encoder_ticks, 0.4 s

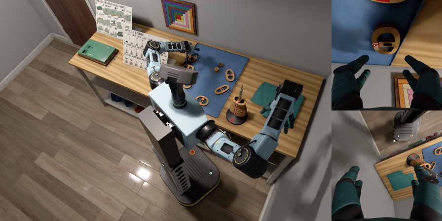R joints 15 134 11 108 -40 99 111, 333 -341 491, 0 0 -100, 0 100 0, 112, tips 19 -66 131, 19 66 131, -19 66 131, -19 -66 131. L joints 85 69 -120 75 -121 31 153, 558 562 77, 50 30 -81, -51 86 0, 75, tips 18 46 131, 19 -45 131, -19 -46 131, -19 46 131. Torso joints 758. Base. Camera -244 -554 1504, 19 49 -85, 79 -59 -16
2219,3572,2174,3276,1595,3179,3307,112,19,-66,131,19,66,131,-19,66,131,-19,-66,131,3020,2833,677,2896,675,2403,3792,75,18,46,131,19,-45,131,-19,-46,131,-19,46,131,758,0,0,2048

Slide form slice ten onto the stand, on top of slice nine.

2219,3572,2175,3276,1596,3179,3307,112,19,-66,131,19,66,131,-19,66,131,-19,-66,131,2956,2784,684,2834,649,2360,3846,75,18,46,131,19,-45,131,-19,-45,131,-19,45,131,758,0,0,2048
